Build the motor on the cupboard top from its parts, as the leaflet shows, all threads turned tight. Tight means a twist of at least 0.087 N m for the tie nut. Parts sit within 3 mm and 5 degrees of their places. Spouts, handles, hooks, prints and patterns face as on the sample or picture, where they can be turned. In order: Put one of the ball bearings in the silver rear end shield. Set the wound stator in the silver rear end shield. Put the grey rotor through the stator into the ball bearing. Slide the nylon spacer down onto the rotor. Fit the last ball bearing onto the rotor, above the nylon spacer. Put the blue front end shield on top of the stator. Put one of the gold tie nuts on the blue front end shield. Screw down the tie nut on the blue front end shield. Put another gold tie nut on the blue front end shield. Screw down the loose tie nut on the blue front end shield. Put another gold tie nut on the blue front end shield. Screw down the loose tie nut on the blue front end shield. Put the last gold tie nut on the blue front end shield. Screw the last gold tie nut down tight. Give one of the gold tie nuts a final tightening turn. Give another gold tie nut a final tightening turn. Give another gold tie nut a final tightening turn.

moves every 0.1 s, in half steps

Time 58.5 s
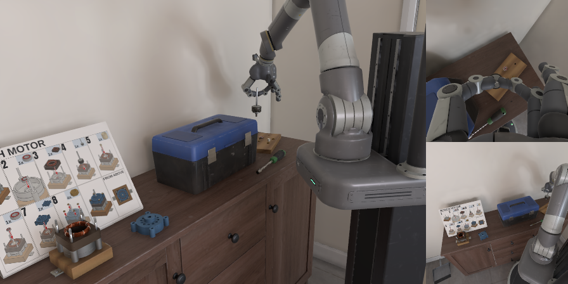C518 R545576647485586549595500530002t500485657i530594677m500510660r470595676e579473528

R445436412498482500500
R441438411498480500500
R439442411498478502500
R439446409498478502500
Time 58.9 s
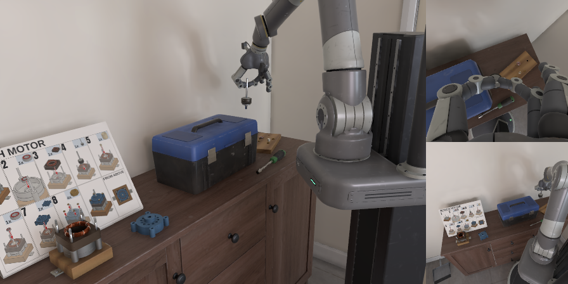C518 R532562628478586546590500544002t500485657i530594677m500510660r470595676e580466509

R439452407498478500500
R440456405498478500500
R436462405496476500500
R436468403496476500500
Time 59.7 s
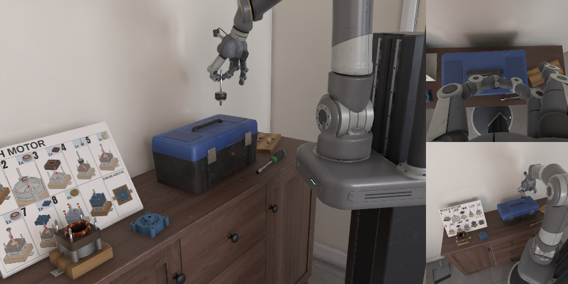C518 R504549584463586535569500573002t500485657i530594677m500510660r470595676e582463481

R434498401498474500500
R434500401498476500500
R434498401498476502500
R434498403500474502500
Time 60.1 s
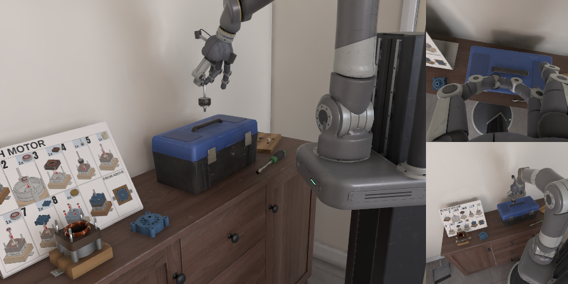C518 R489549562458586527554500584002t500485657i530594677m500510660r470595676e584464473

R436498401500474500500
R436498401498474500500
R434498403498476500500
R434500403498476502500
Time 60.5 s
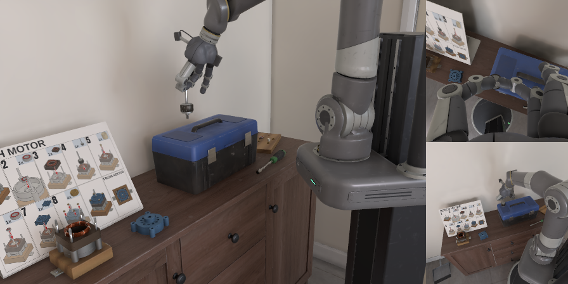C518 R474549539454587519537500593002t500485657i530594677m500510660r470595676e585464472

R434504403498476502500
R434508401498476500500
R434512403500476500500
R436516405500476502500
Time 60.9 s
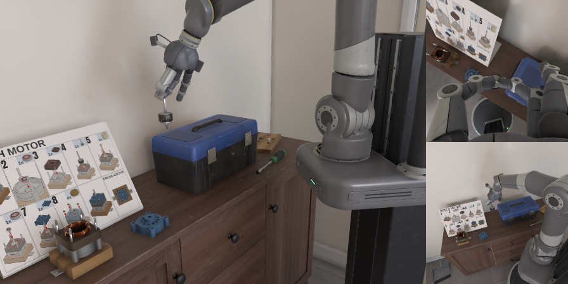C518 R459551517451587510519500598002t500485657i530594677m500510660r470595676e582464477

R436520403498478502500
R436524403498480502500
R436528405500480502500t500507496m500486491
R436532405500480500500
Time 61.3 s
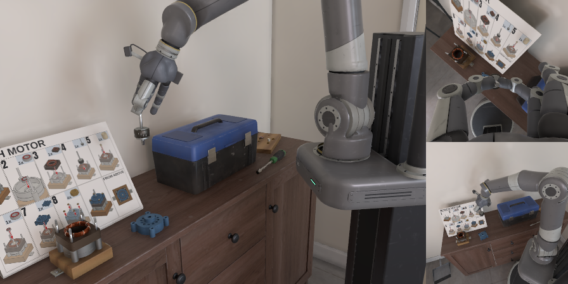C518 R444557495450587502503500600002t500485657i530594677m500510660r470595676e572464489

R436534405500480500500e424520569
R435536407498482502500
R437538409498482502500
R437540407500484502500
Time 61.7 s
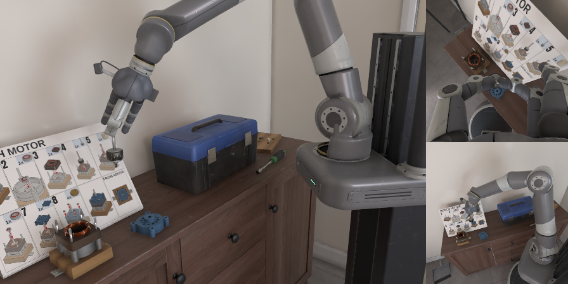C518 R430565474451587494488500599002t500485657i530594677m500510659r470595676e554470501

R439540409500486502500
R441540411500486502500
R448536422500488502500
R456532437500492502500
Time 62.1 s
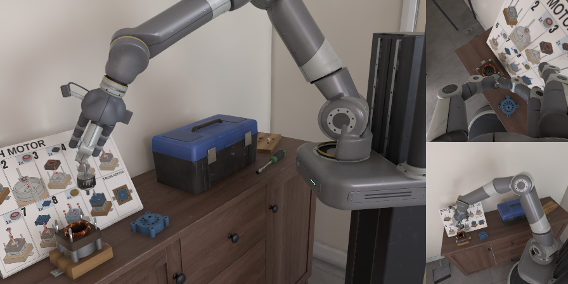C518 R417575454452587489478500598002t500485657i530594677m500510659r470595676e535478499

R470526457500494502500e455528491
R482526476
R491520491
hold
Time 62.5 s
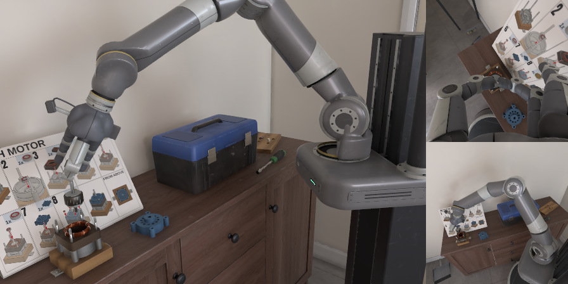C518 R412581447452587488476500597002t500485657i530594677m500510659r470595676e527483497

hold
hold
hold
hold
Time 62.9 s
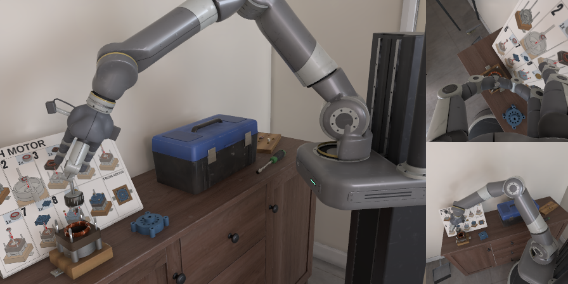C518 R412581447451586487476500597002t500485657i530594677m500510659r470595676e527483497

R498520498502500502500
R496542496506500505500
R497550494
R498544496504500502500
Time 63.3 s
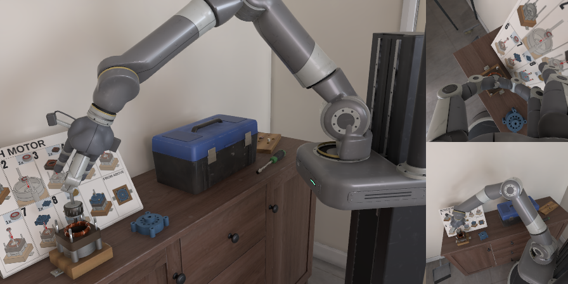C518 R411588446450586490475497597002t500485657i530594677m500510659r470595676e525485494

R502536502
R502530500
R500524500
R500520502
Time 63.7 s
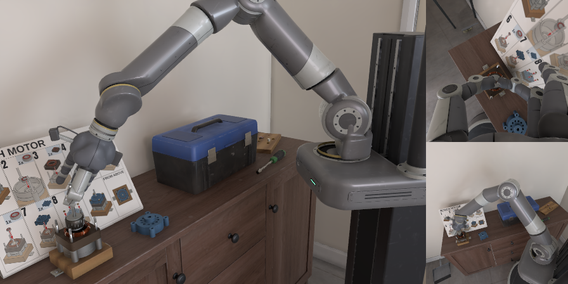C518 R411596446449585491476496597002t500485657i530594677m500510659r470595676e522487492

R502518500
R502518500
R502520500
R502518500e490508503
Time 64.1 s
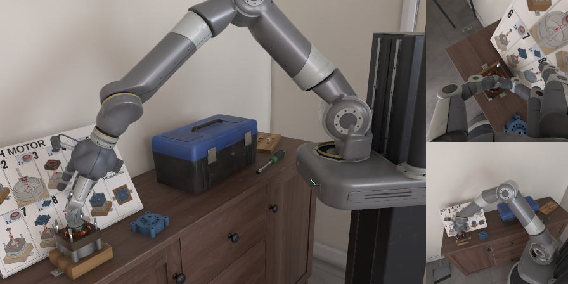C518 R411601446449586490476496597002t500485657i530594677m500510659r470595676e520488491

R500510500e493506505
hold
hold
hold
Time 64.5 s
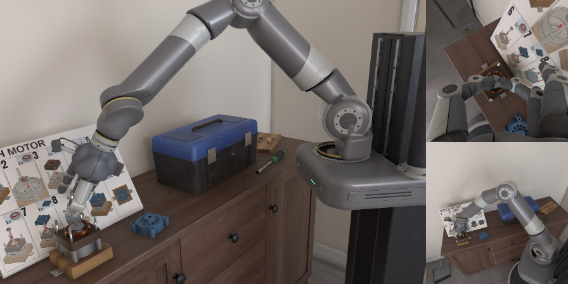C518 R411602446449585491476496597002t500485657i530594677m500510659r470595676e519489492

R500506500t500509495i500501499m500483489r500501500
R500510500t500515491i500503499m500475482r500502499
R502514500t500516490i500502499m500473480r500501500
R502518502t500516491i500500499r500499500
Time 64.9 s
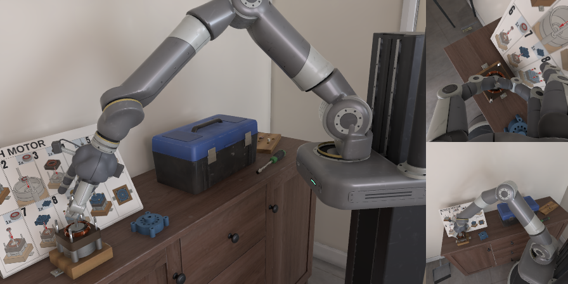C518 R411603446449585490475496597001t500486656i530596676m500510658r470597676e519489491

R500522502i500498500
R500526502
R500528502
R502526502
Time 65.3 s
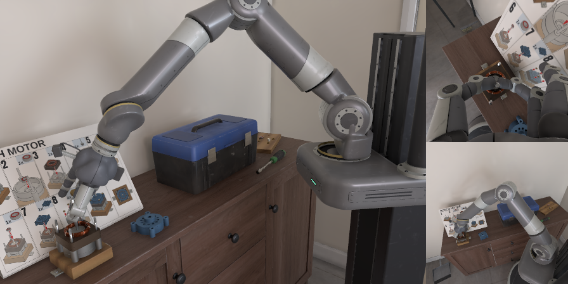C518 R411605446449585490475496597001t500486656i530595676m500510658r470595676e518490491

R502522502
hold
hold
R500508502
R500502502t500512494m500478487
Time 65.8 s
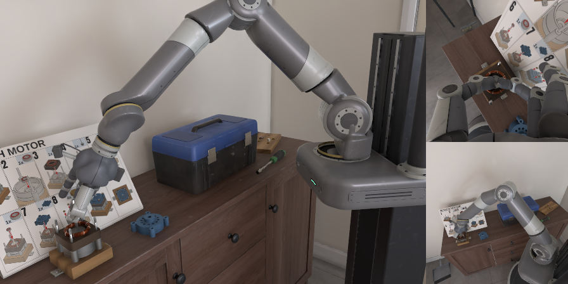C518 R411605446449585490476496597001t500486656i530595676m500510658r470595676e518490490

R500500502t500504498m500492496
Rt500499500m500501500
Rt500498500m500502500
Rt500497499m500503499
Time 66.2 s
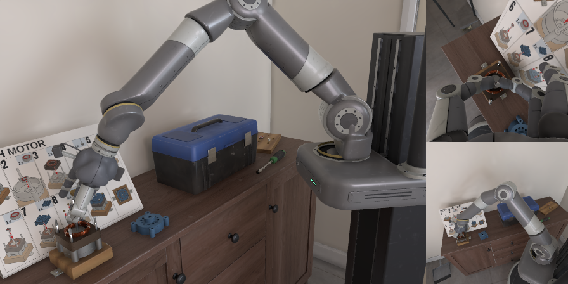C518 R411605446449586491476496597005t500484657i530595676m500512659r470595676e518490491

Rt500496500m500503500
Rt500492501i500513493m500508500r500514493
Ri500517491m500507501r500517491
Rt500497501i500521488m500505501r500520488
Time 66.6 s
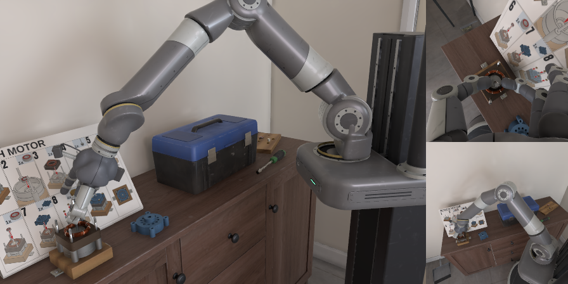C518 R411606446449586491476496597019t500477657i530608669m500519659r470609669e518490491

Rr500515489
R502496500i500511492r500512491
R512484503i500508494r500508494
R525468507i500506495
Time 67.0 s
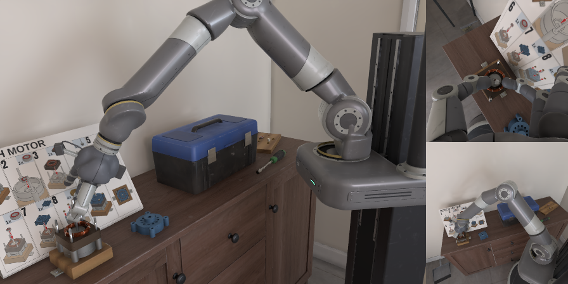C518 R413603446449585491476496597020t500477658i530623658m500520660r470624658e520488491

R537450508r500501499
R541444510
R527466507i500501499r500502498
hold
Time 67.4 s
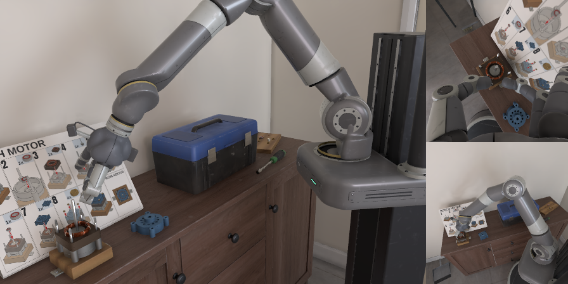C518 R420594448449585491476496597020t500477658i530624658m500520660r470622659e529481493

R498502500
hold
Ri500502498
hold
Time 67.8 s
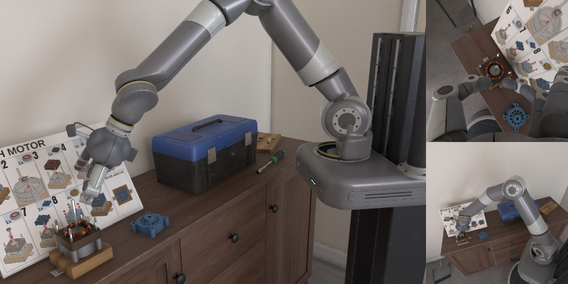C518 R420594448449585491476496597020t500477658i530623659m500520660r470623659e529481493

R502492504m500501500
R505476511
R515464530500502498500
R530462555500506498500e545476531
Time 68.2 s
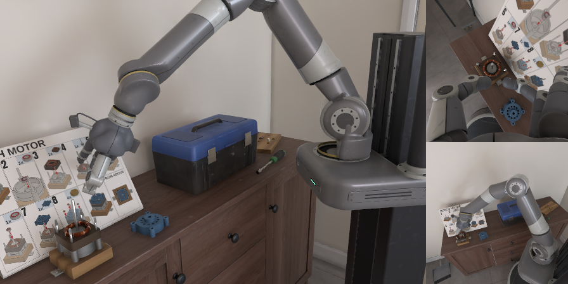C518 R422589453449586491477496597020t500477658i530623659m500521660r470623659e532479495

R542460579500510498500
R549460592500512496500
R551462594501512494500
R550466596500514496500
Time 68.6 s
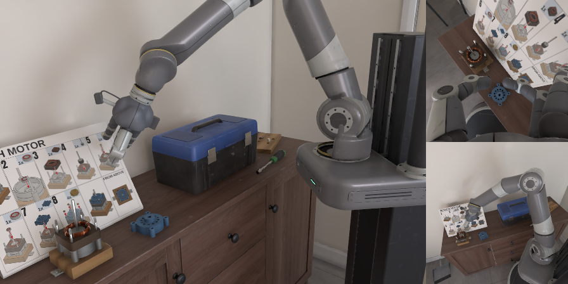C518 R433580473451587496486496599020t500477658i530623659m500521660r470623659e548472500

R550466596498516496500
R552466596498516496500
R550468598500518498500
R552472598500518500500
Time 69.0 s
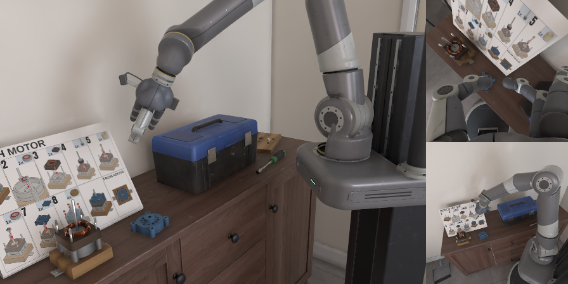C518 R445573495451587502499497600020t500477658i530623659m500521660r470623659e564466498

R552474596500518500500
R552476598502520500500
R552480600502522502500
R554484598502522502500
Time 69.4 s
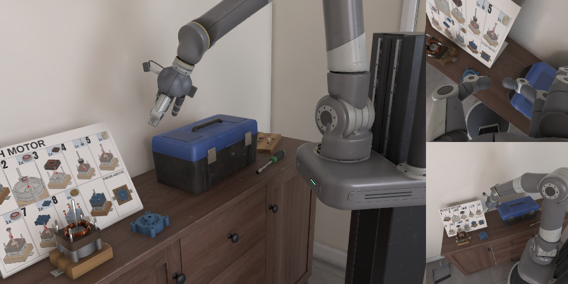C518 R457568517450586510515497599020t500477658i530623659m500521660r470623659e575464488

R554488598502522502500
R554494600502522500500
R556496600502522498500
R556498598502524498500
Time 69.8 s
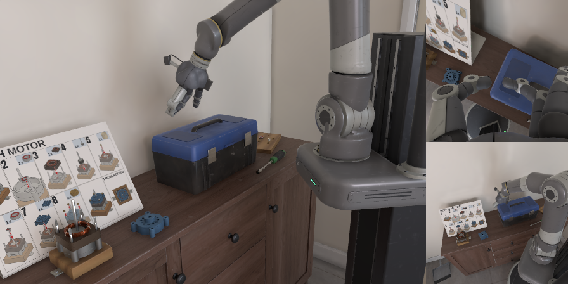C518 R469566540453586519531496595020t500477658i530623659m500521660r470623659e579463483

R558500597502524500500
R562500595500524500500
R565500593500524498500
R567500591502524498500
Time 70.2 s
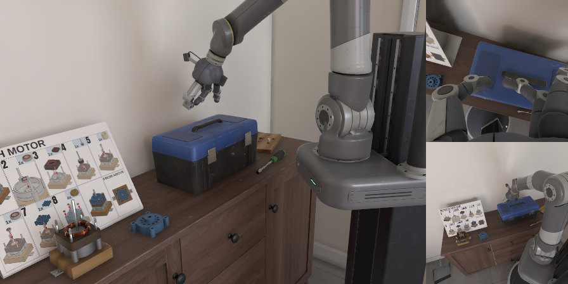C518 R483566561457586527548496588020t500477658i530623659m500521660r470623659e580463484

R569500590502524498500
R569500590502524498500
R569500588502524498500
R571500588502524498500
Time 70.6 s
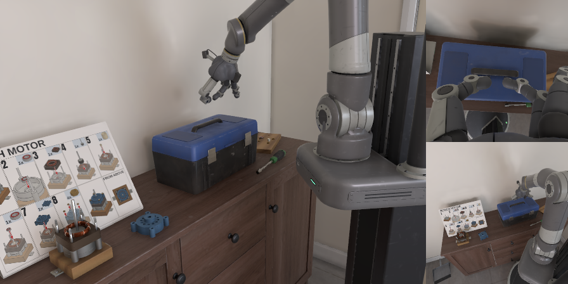C518 R499566581463586535563495577021t500477658i530623659m500521660r470623659e580463487

R573500586502524498500
R574500584502524498500
R575500586500524498500
R576504584500524496500
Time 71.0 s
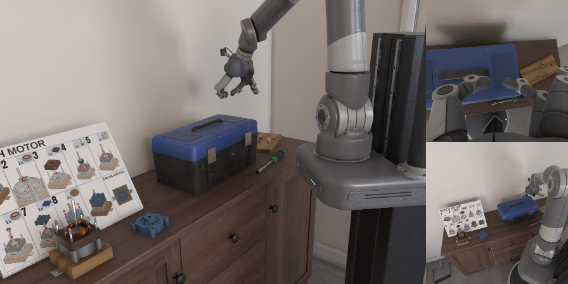C518 R516567601471586541576494565021t500477658i530623659m500521660r470623659e580464494

R574510584496522496500
R574514584493522493500e507510569
R571520586487522493500
R577526592483524490500
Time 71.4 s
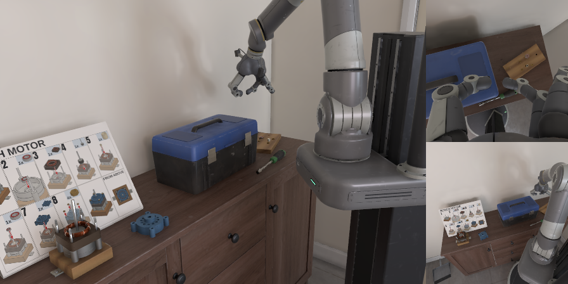C518 R532570619482591538586495551021t500477658i530623659m500521660r470623659e581466508

R571538588479520490500
R564548579475518489500
R561558573473518491500
R557570568473518493500
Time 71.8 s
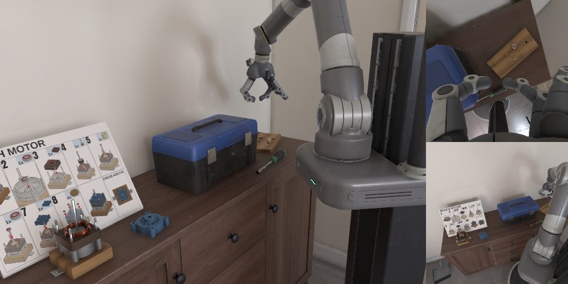C518 R547582637493598520592498539021t500477658i530623659m500521660r470623659e581476533

R550582562475516493500
R543592553477514494500e498580600
R537596546481514494500e501582589
R538596544486514497500
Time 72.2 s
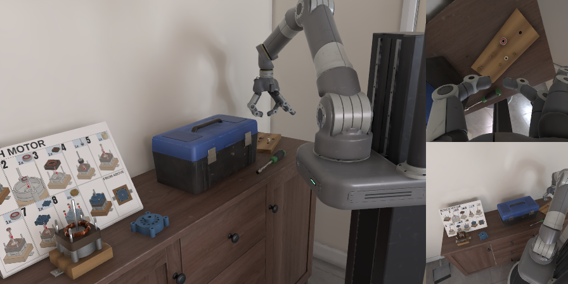C518 R557603648499600503596500528021t500477658i530623659m500521660r470623659e581493556

R532588538492512497500
R525574529498508498500
R516556520500504500500
R509542511502502500500
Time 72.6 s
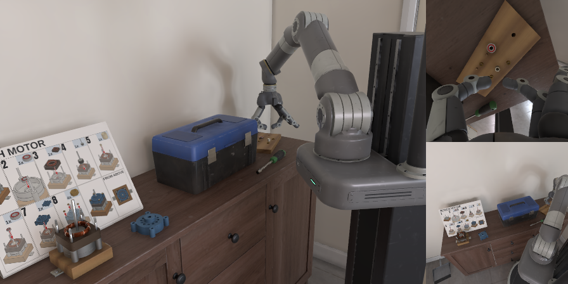C518 R562618654500600499597501523021t500477658i530623659m500521660r470623659e581507566

R506530505502502500500
hold
hold
hold
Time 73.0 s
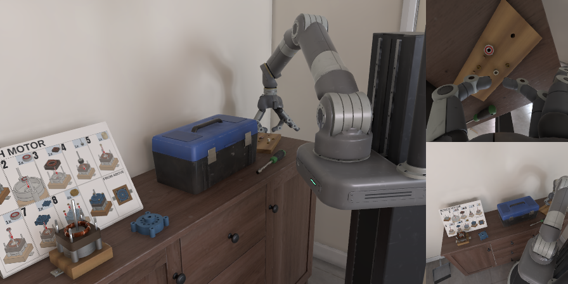C518 R563621654500600500597500522021t500477658i530623659m500521660r470623659e581509567

hold
R498520498
R496540498500500498500
R498536500
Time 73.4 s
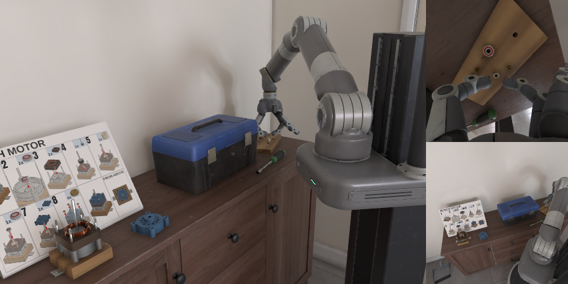C518 R562627654500600500597500522021t500477658i530623659m500521660r470623659e580510568

R498520500
R500514498e508506505
R500514500
hold
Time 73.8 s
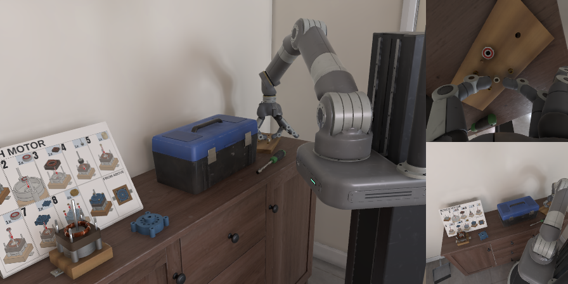C518 R562630654501600500597500522021t500477658i530623659m500521660r470623659e581512570

R500502500
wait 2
Rt500504500i500502498m500496500r500502498
Rt500505500
Rm500496500
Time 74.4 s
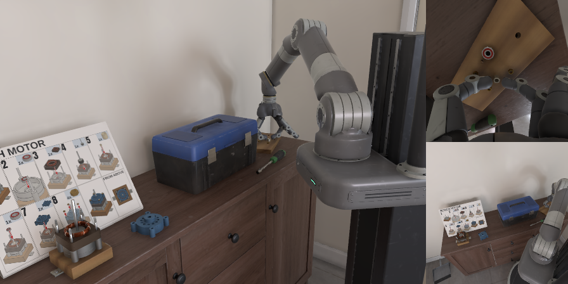C518 R562630654500600500597500522015t500480658i530622659m500518660r470622659e581513570

Rt500504500m500496500
Rt500503500m500496500
Rt500503500m500496500
Rt500504500m500496500
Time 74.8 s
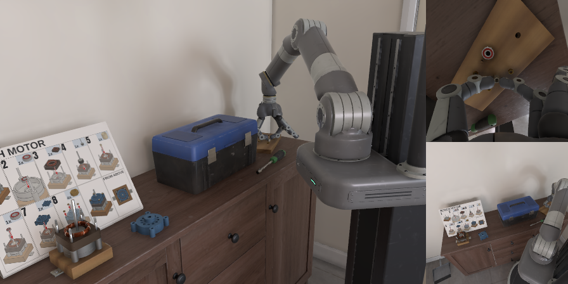C518 R562630654500600500597500522007t500483658i530622660m500514660r470622659e581513570

Rt500504500m500496500
Rt500500499i500502498m500498499r500502498
Rt500501498i500499500m500496497r500499500
Ri500497502r500497502
